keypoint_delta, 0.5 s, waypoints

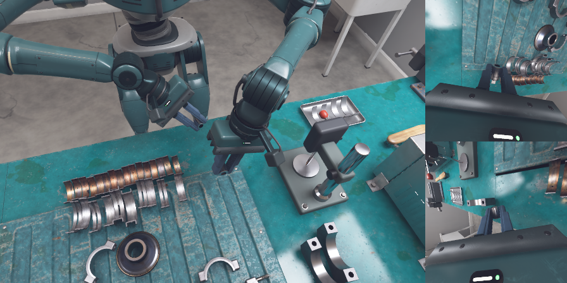R -13 550 426, 69 72 -6, -66 60 -45, 17. L 44 522 285, -27 95 -17, -91 -31 -26, 20. Camera 1541, 3 83 56, 100 -4 0

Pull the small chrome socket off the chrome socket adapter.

R528511505441551484461519491 L505535466563521523528500512
